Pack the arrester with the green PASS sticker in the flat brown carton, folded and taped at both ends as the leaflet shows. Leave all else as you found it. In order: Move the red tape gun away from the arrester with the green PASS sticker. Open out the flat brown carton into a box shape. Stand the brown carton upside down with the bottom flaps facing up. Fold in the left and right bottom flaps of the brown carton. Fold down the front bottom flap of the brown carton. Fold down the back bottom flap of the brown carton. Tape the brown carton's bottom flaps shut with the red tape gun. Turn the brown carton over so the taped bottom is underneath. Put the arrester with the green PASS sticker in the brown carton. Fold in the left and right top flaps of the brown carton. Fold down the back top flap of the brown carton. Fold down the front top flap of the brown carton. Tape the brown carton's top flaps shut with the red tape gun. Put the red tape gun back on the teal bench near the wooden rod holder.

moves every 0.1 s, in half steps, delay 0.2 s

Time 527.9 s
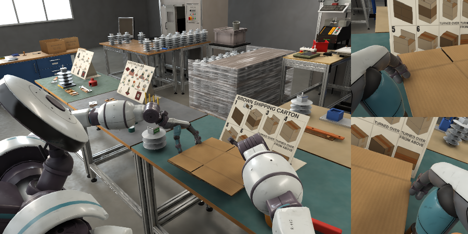C524 R570673480484596521585502553089t509507653i529617654m509616654e550626339 L508674554535583456424498435100t514504652i530383654m505384654e353634559

R461472520535496528500 L518466459t533485502
R461474520535498526500 L520466457t532486501e522484503
R471476513535500526500 L516464461t516493499
R467480514533500526500e491524472 L516462457496494498500t510496499
R465480518531500526500e493522480 L518466455494496496500t505499499
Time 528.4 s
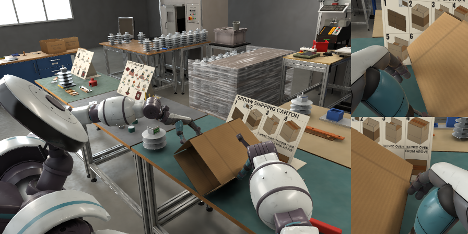C524 R563665483465582546584505554093t517503653i533617655m509616654e548631329 L511664547537582456425498434090t541494654i530384655m506383654e355631559

R461482526529498523500e496518494 L522472453490498493500t500502500
R460484532525498521500i500498500 L527478451488498491500t496504500
R458488540519500517500 L531488449485498489500t493506500
R462492542513500513500 L533498452485498487500t492506500
R474498531t501498500 L526506467490498492500t491504500
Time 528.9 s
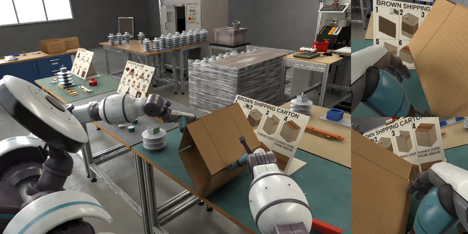C524 R554659489452561563582507556094t520503653i534616655m509616654e546636325 L516656536541576450426497433091t542495653i530384655m506383654e359630559

Rt501499500 L515510483496498496500t491501501
Lt491498501
R498504504t504500500 L507518490t490496501
R504502496494504494500 L500542498504494498500t491495500i500500499e490506499
R513498487489504489500t504503501 L493564510t494495500
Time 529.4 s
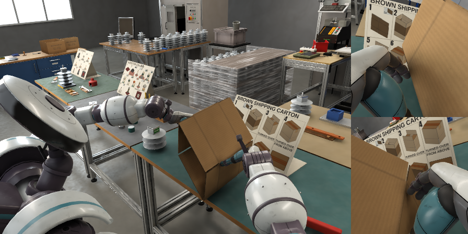C524 R550657493448556565581509558098t519498653i534616655m509616654e547638329 L519654532544570443425494435099t526503653i529384655m506383654e361632559

R517494483485502485500t502504501 L489574515502496496500
R515492483485502487500t501504501 L487574517i501500500
R511492487487500489500 L487574515
R509494488488500491500t500502500 L489574511t502501500
R508494490490500492500t500502500 L494572508t503502500i502501501e492524496
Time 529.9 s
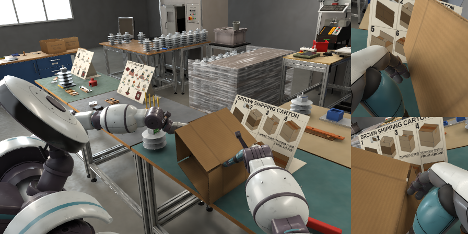C524 R553657490454566559583508556096t523500653i533616655m509616654e547635328 L517669534546570445426496433095t518498653i529383654m506383654e358637559

R506494492492502492500 L496572506t503502500e496522496
R506494492492500494500t499501500 L493568510e496520496
R509496488492500496500 L489562513e492520496
R517496479 L483538521i500501500e482508497
R524500469500500498500t500499500 L479514525e478498499
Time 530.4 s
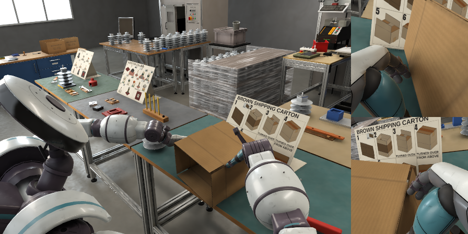C524 R555656487458573554583507555095t522501653i533616655m509616654e547632329 L515687537546570445426496433096t521500653i531384655m506383654e355643558

R532504460504500494500e488498457 L477494527504500496500i499500500e472492499
R536508452507500490500e485500447 L481484521508500490500
R547516436513500483500e476506429 L487472511515500485500
R550524428517500479500e468516416 L492466502519498481500
R537518448515500485500e475514441 L496460500523498477500
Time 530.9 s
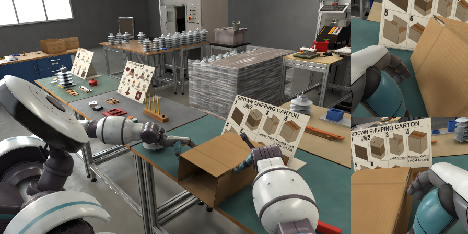C524 R562657478463574555583501555096t522500653i533616655m509616654e545631321 L510688542549570448426502433096t521500653i530384655m506383654e349643557

R515506477e489502475 L496462496523500477500
Re498500496 L496478500
L498494502504500494500
hold
hold
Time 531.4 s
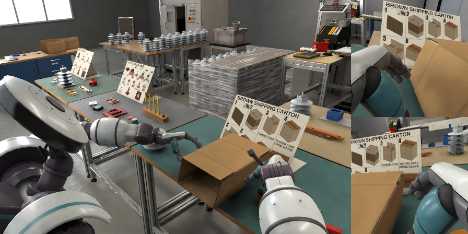C524 R568659470469573561583489555096t522500653i533616655m509616654e541633309 L509681543560569459428524434096t521500653i530384655m506383654e343645556

R500500500
R496506508496500504500 L508504498494500506500
R491520522492502510500 L524512491483502515500
R488530531487502515500 L539516486475502525500
R490536536485502519500 L545520484473502529500
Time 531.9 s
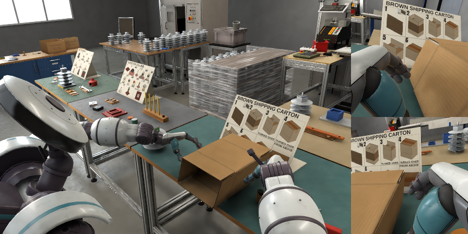C524 R568660471468573560583491555096t522500653i533616655m509616654e541633310 L510681542559569457428520434096t521500653i530384655m506383654e344645556

R486524535487502517500 L537516482479502525500
R476506539 L527512479489502513500e542494504
R470490539 L511506487
R466484538e510494533 L498502498
R472490531e509492528 L490504509
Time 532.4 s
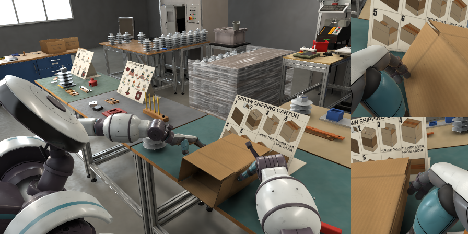C524 R564665479460574554584506554096t522500653i533616655m509616654e545634321 L519685537545570444425496434096t521500653i530384655m506383654e358642558

R487494517t501499500 L487504517498500498500t501500500
R500504504504500494500 L487500517504498492500
R500516496513500483500t501499500 L492488508515498485500
R496528494519500473500 L494480496525498477500
R494530496524500469500 L498476492527498473500
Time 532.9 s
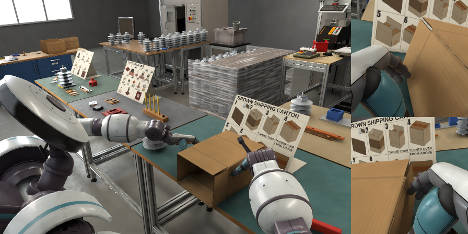C524 R560664484462574555584503554096t521500653i533616655m509616654e546633326 L516685540548569446425500434096t521500653i530384655m506383654e356642558

R496532498526500469500 L498478494527498471500
R496534498525500471500i500501500 L498480496525500471500
R496536498525500471500 L496480496525500471500
R494536498525500471500 L498478494527498471500e479558483
R490532501521500475500e477572489 L503482490523498477500e489556483
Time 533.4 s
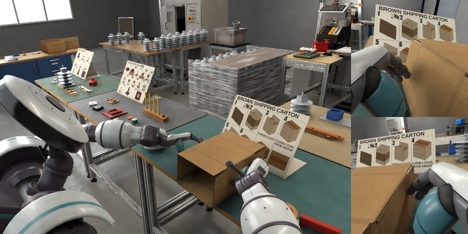C524 R560671484481570569581471552097t521499653i533616655m509616654e543644318 L516680539564567462429531437096t521500653i530384655m506383654e349649556

R488520509513500483500i500499500e486554501 L511488483515498485500e503546486
R489508515507500490500e493532510 L513494485506500492500
Ri501499500 L507500490502500496500
R494504506t502500500 L504502496
Ri502498500 Lt503499501
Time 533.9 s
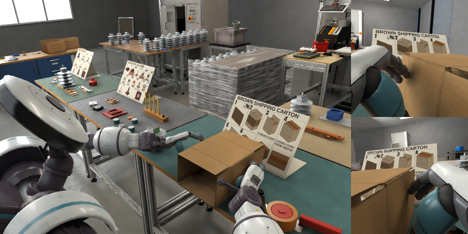C524 R558676486492563577574452547097t519499653i532617654m509616654e539658317 L518676537573563473435550442097t519501653i529384655m506383654e347659553

Rt503500500 Lt504500501
R496496506500500502500t504500500i502497501 L504498496498500500500
R498468506493500512500e512472509 L506470498490498509500t505500500e512476509
R498436506485500521500i502496501e521450517 L506438498483498519500i501500499e521452517
R496424506479498529500t505501501e525436523 L504422498477500527500t507499500e527436519
R494434506474498533500t506501501e525434529 L502434496474500533500e531434520
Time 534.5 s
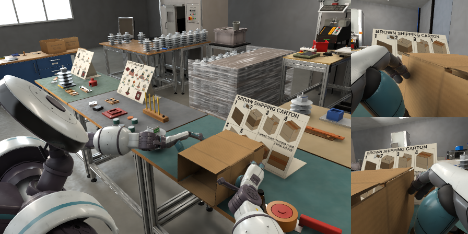C524 R558674486490564576576455547097t519499653i533617655m509616654e539657317 L518675538572564471434547441097t518501653i529384655m506383654e348658553

R496442508474498535500t506502501 L502442498474500535500t508498501i502499500
R496446508472498535500t507502501 L504446498474500535500t509497501
R496450508472498533500 L504450498474498533500
R496450508474500533500 L504452498474498533500t509497501
R494462508474500533500t508502500 L504464498474498533500i501500501
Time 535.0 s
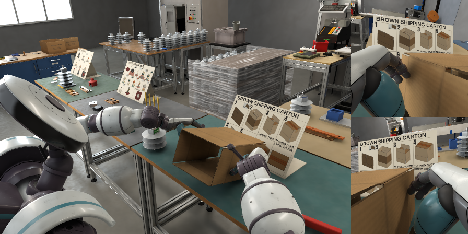C524 R558659486471573562583487554097t519499653i534616655m509616654e545641324 L517659538553573457426515434098t519501653i530384654m506383654e355642558

R496472508474500535500 L506472498472500533500
R496480508472500535500e513470553 L506482496472498535500t509498501
R496482508472500533500t508501500e513468559 L506482496474498535500t510498500
R494482508474498533500t509501501e511472559 L504482496474498535500i501501500e558470501
R493482510474500533500 L504482496474498533500e556470499
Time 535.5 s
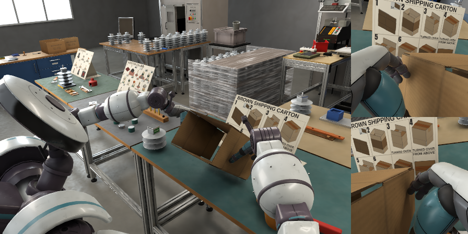C524 R557651486450573546582523553096t520500653i534616655m509616654e549633335 L516651538533573440427480435097t520500653i530383655m506383654e367635559

R493490510474500533500 L504490496474498533500
R493498510472500533500 L504500496474498533500t510497501
R494510508472500533500t509500500 L504510496474498535500
R494514508472500533500i501498500 L506514496474498535500t510497501i500502500
R492518508472500533500 L504516494476498535500t511497501
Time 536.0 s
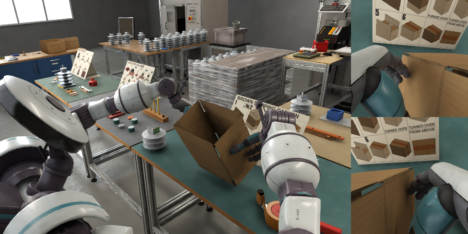C524 R557647486430564530570556544095t521500653i534616655m509616654e551628349 L515648538513564425437446443097t520501653i530383655m506383654e380630559

R492516510472500533500 L504518494476498535500i500501500
R492516510474500533500e499488560 L502518494476498535500e555486489
R492516508475500529500e497484554 L502518494476498533500t511497501e549482488
R492508506483500519500i501499500e498486536 L502508494485498521500
Rt508499501 L504504492
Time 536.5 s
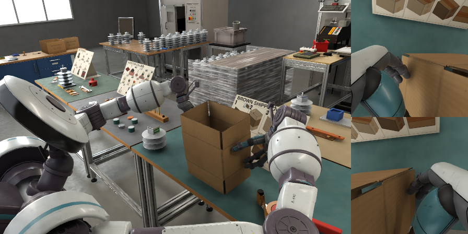C524 R556651486413547517550582529095t521501653i534615655m509616654e551628363 L515651538497547412457420459096t520500653i530384655m506383654e393629556

L502498492502498504500t511497501
hold
R492498506t508498500 L504498492
Ri501500500 Li500499500
Lt511498501
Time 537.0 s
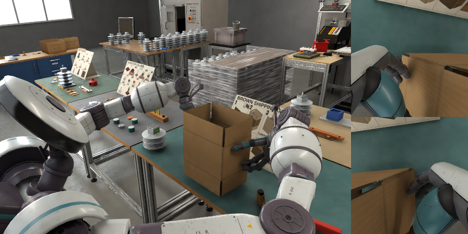C524 R556652486409540513542588523095t521501654i534615654m509616654e551626367 L514652538493540409464414465096t521500653i530384655m506383654e397628555

Rt508497500
hold
R492500506t504499500i500497500m500498500 L504502492t512501500i500497500m500497500
R492514506t501503499i500494500m500495500 L504514492t512505500i500493500m500494500
R494528504t501507500m500495500 L502528494t512509500i500489500m500491500
R500524496t503505500i501494500m500495500 L496524502t511512498i500487498m500490500
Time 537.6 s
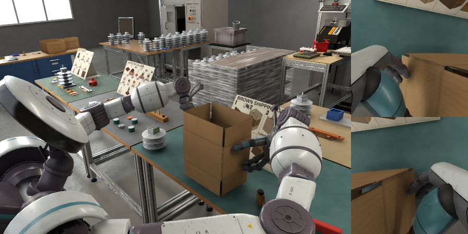C524 R556652486409540513542588523095t521500654i534615654m509616654e551626367 L514652538493540409464414465098t521501654i530383655m506383655e397628555

R509508486500502498500t504505500i501495500m500495500 L487508511502498500500t508515495i500487496m500489498
R515492477505502490500t503505500i500497500 L477486525511498489500t504515493i500490496m500489496
R518482471511500485500t501505500i500497500 L468472534521500477500t495514492i500493495m500489494e435484515
R517476475513502481500t501514500i499493500m500493499 L470462531526504469500t491507495e431482515
R515476479513504479500t500501500i500500501m500499500 L479460519524510467500t493502499e443486511
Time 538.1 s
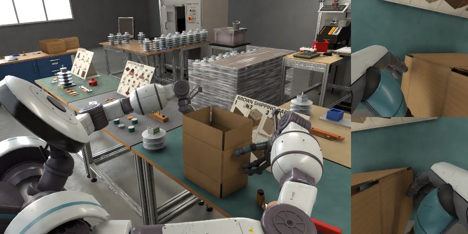C524 R557656484410542514544587524080t521508653i534607654m509608654e551628364 L513656541494543410462415462119t532520649i530364651m506367653e393630556

R515478487511506479500i500502500 L490464509522514467500t497499500
R514480491509508478500 L496462508520514467500
R510478497507508478500 L496460506520516467500t498498500
R506476498507510478500 L494460506520516467500
R504474502507512478500 L494462504520516467500
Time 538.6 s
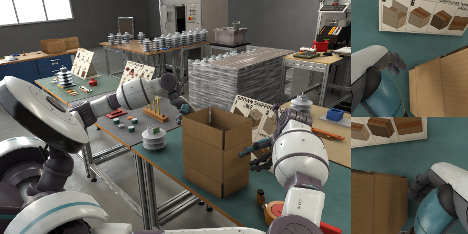C524 R562651480420556522560574530075t521511653i534606655m509606654e551626353 L508647546502561420438438452119t524526645i530360647m506359648e380627559

R506476502507512478500e497478472 L494464506520516467500t499500500
R506478502505512478500 L494464506518516467500
R506478504505512478500 L494462506518516467500
R506478504507512480500 L492462504520514469500e464506500
R506478502507512478500 L492464504520514469500e466502500
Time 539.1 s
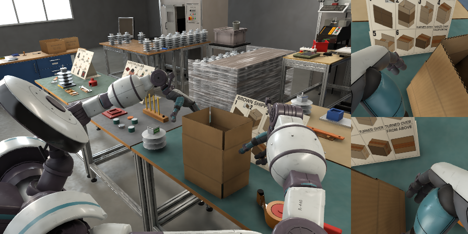C524 R564645481434568532575560528076t521510653i534606654m509606654e551621347 L507638548510572432417468454119t522524646i530360647m506359648e371628560

R506476502507512478500 L494464504520516467500e468504500
R504478502505512478500 L494464506520516467500
R506478504505512478500 L494464508520516467500
R506478504505512478500 L494466506518516467500
R506478502505512478500 L496468502518518469500
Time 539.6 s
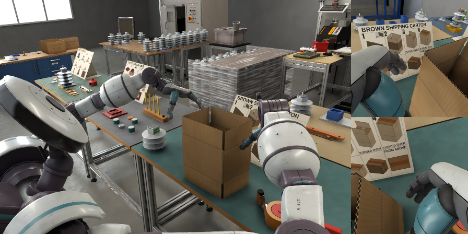C524 R566640482452577542588543522076t521510653i534606654m509606654e550617343 L506628549523579443407501463119t522524646i530360647m506359648e363630560

R504478502505510478500 L498468500520520469500
R504478504507510478500 L506474494520522471500
R506480504507512478500 L513478489517526475500
R506480504507512478500 L521484481517530479500
R506480504505512478500e498486498 L527488477519532481500e546516498
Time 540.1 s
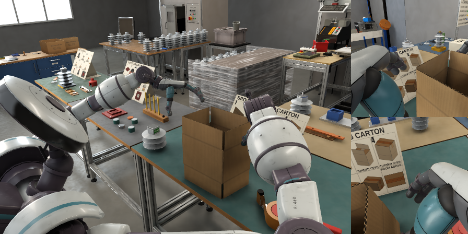C524 R568634483471582550596525515076t521510653i534606654m509606654e550615340 L506620550537580452407532481119t522524646i530360647m506359648e360634559

R506482504505512480500e500486500 L531494472519532483500e554516497
R504480504505512478500e502488502 L531494472517534485500e562514495
R504480504505512478500e500494504 L533496472517534485500e568510495
R504480504507512478500e500494506 L535494472519534485500e570506494
R506482504507512478500 L534494470519534485500
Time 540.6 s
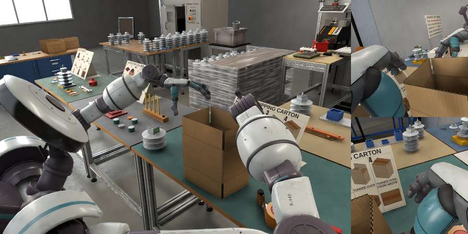C524 R571629484492583556600506505076t521510653i534606654m509606654e549612340 L512617545538581455413547513119t522524646i530360647m506359648e372639559

R504480504505512478500 L534492468519534487500
R504482504505512478500 L534494470519534487500
R504482504505512478500 L533494472519534485500
R506484504505512478500 L533496472517534485500
R506482504505510480500 L531494472517532487500
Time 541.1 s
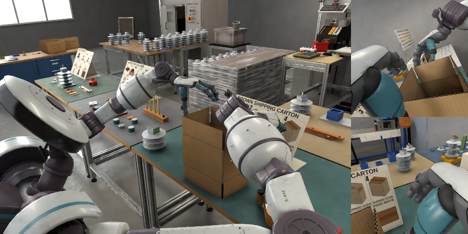C524 R573624485514579560599487495076t521510653i534606654m509606654e549611342 L521616537535583458428553545119t522524646i530360647m506359648e390640556

R504488504505506486500 L519496481512520493500
hold
L500500500
hold
L500500500
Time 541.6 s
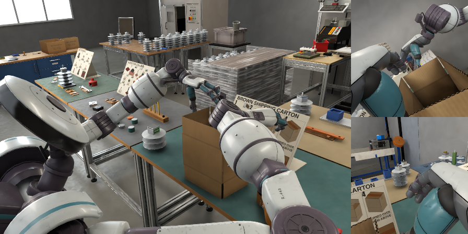C524 R575621486528574561596474487076t521510653i534606654m509606654e550611345 L527615532534585460445553565119t522524646i530360647m506359648e403639553

hold
hold
R500502500 L500500500
hold
hold
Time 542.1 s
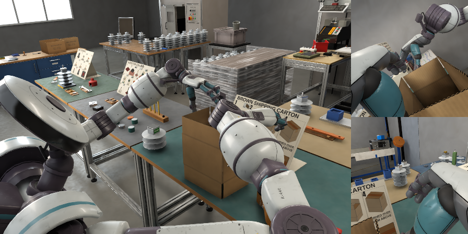C524 R575621486528574561596474487076t521510653i534606654m509606654e550611345 L527615532534585460445553564119t522524646i530360647m506359648e403639553

hold
R489514515500496500500e500498508 L513512481500496500500e496506500
R477524529500492500500 L524520463500494500500e498512498
R470524537 L530520457500494500500e506512496
R474512531 L528510467e512506495
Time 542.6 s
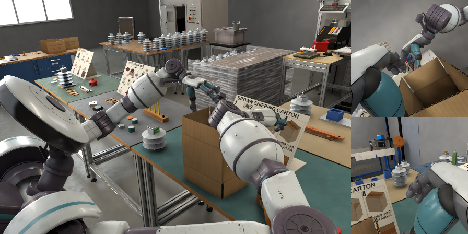C524 R574622487528574561596474488076t521510653i534606654m509606654e550611345 L527615531535585460444553564119t522524646i530360647m506359648e403639553

R483504521 L517504481e510502497
L506500492e504502498
Rt503495501 Lt500498501e500504500
Rt503493501 Lt500497501
Rt504492501
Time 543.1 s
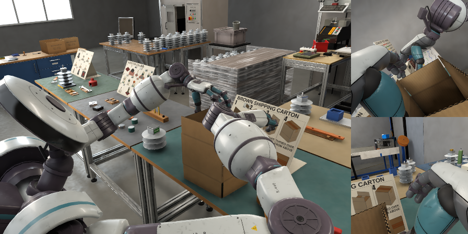C524 R569625493526574562596474491072t519514653i534606654m509606654e550611350 L532618524535585462442552563119t522526645i530360647m506359648e404640552

R494504506 L506504496498500498500
R487510513t504491500 L511508489496500496500t500496502
R481518521t504490500 L515514483496500494500t499496502
R481522523t504488499 L517520483496500492500t499495502
R483528523t504486499 L517526485
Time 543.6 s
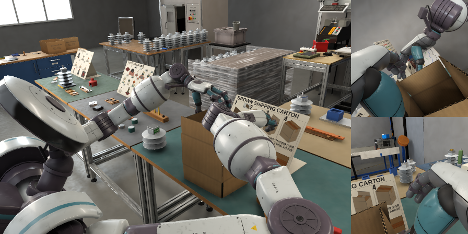C524 R568625494526574562596474491071t520515654i534606654m509606654e550612351 L533618523536585461442553562119t522527645i530360647m506359648e405640552

R487530519t503484499 L515532489496502494500t499493502
R489534515t502483499e501508510 L510536493496502494500t499494502
R491536514t501481499 L508538496494500492500t499494502
R500520498t499482499 L506532498498500496500
R513494479t498482500 L510534497500500500500t501496502
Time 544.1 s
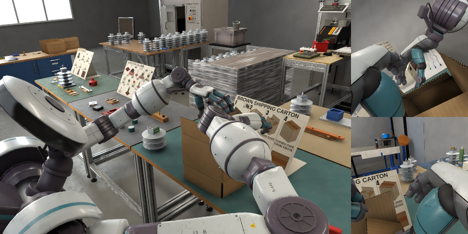C524 R565629497526574563596474491072t525514653i534606654m509606654e551614355 L535622520538584462444554563119t521524645i530360647m506359648e406644551

R520476453t496481500e497488446 L518536495506500506500
R516472427t495487499e494488424 L518530491511500511500t501498501
R508480428t495494499e492492429 L515524489511500511500t500500501e512480499
R502490458t497507500 L508518492t499501500
Rt499512501
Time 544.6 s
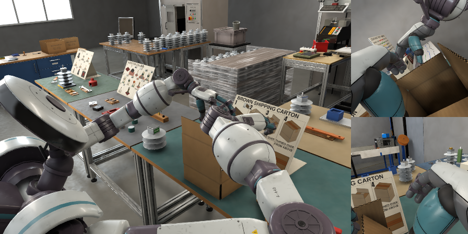C524 R567626489526574562596474491088t523498652i534606654m509606654e550612346 L537626520534589468441546566119t522521647i530360647m506359648e407642551

Rt500511501
hold
R504500500 Lt501501500
hold
Rt500501500 Lt500502499
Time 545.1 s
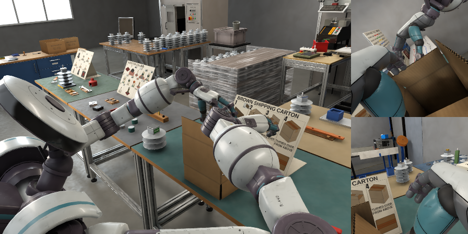C524 R567625483526574562596474491078t521508653i534606654m509606654e549612341 L537627519531591471439542568119t522522647i530360647m506359648e408639551

R502500502
hold
Lt500502499
hold
Lt500503499
R494500496498498502500 L502514502498500500500
